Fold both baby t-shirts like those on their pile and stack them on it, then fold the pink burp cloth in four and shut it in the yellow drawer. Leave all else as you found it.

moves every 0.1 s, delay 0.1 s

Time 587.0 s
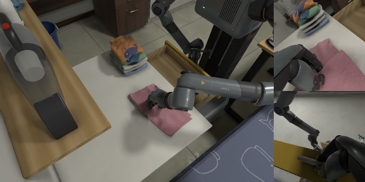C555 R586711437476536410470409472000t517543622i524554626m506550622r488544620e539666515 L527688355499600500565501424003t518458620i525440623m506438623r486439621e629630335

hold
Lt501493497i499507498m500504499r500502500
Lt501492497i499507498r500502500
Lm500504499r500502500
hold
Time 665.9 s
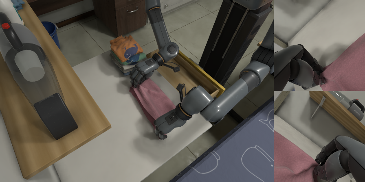C555 R502685383451582469431442456000t516541622i524555624m506556624r487551621e521622487 L527687325500600500590500543000t515461624i524449625m506452625r487453621e628637377

R500505500 L501502500
hold
hold
hold
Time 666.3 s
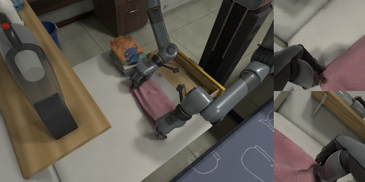C555 R502687383452583470430444456000t516541622i524555624m506556624r487551621e521623487 L527687325499600500590500543000t516461624i524449625m506452625r487453621e628637377

Rt503513495 Lt504477491i499515494m500505497r500499500
R500500500501500499500t502506498i500496498m500498499r500503500 Lt503484494i499509496m500502498r500498500
Rt501497500i500501500m500502500r499507500 Lt502498498i500497499m500493500r499491500
R499500500t501494501i500504500m500503500r499507500 L499500499t501498499i500499499m500496500r500495500
R499500500501500499500t501491502i501506501m500506501r499508500 Lt501503499i501491500m500491500r499492500
R499499500t500492501m500504500 Lt501502500i500496499m500495500r500497500
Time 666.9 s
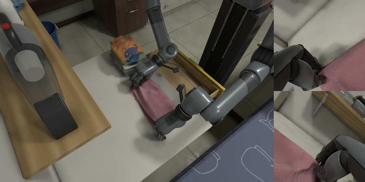C555 R502687383453583471430445455003t517538623i524557624m506558624r487556621e521623487 L527688324500600500590500543000t516461624i524446625m506447625r487446621e628637376

R499499499501500498500t500494500i500505500m500505500r499506500 Lt501507500i501492499m500492500r499493500
R499500499t500497500i500502500m500501500r500502500 Lt500503500i500498500m500497500r500497500
R499500499501500498500t500493500i500505500m500505500r500505500 L500500500t500507500i501494500m500494500r499493500
R498499499501500498500i500503500m500503500r500503500 L499500500t500504500i500498500m500497500r500497500
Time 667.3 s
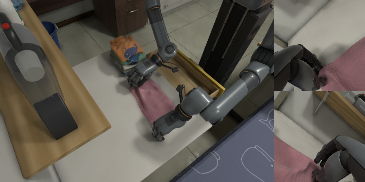C555 R501687383455585472428447455016t517531623i525563625m506563624r486563621e521622487 L527687324500600500590500543010t517466623i525439624m506440624r486440621e627637376

R498499498501500498500t500490500i501506500m500506500r499506500 Lt500508500i501493500m500493500r499492500
R498499499502500498500i500502500m500502501r500503500 L499499500t500503500i500498500m500498500r500497500
R499499499502500497500t500489500i501505500m500505500r499506500 L500498499t500507500i501493500m500493500r499493500
R499497499502499496500t500491501i500503500m500503500r500503500 L500497499t500503500i500497500m500497500r500498500
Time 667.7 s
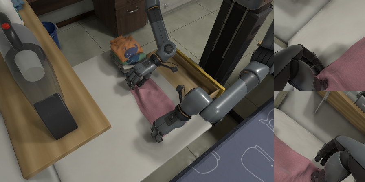C555 R500686382458587474427450454027t517525623i525568625m506568625r485569621e520622487 L527687324500600500590500543022t517473623i525434624m506434624r486433621e627637376

R499492499503498495500t500489501i501506500m500506500r500505500 L500493500501501500500t500507500i501493500m500493500r499493500
R499488499504496494500i500503500m500503500 L499488501500502500500t500502500i500498500m500498500r500498500
R500483499505494494500t500496500i500505500m500505500r500505500 L499485500500504500500t500507500i501494500m500494500r499493500
R500481499505492494500t500502500e484483506 L500484501500505500500t500503500i500498500m500498500r500498500
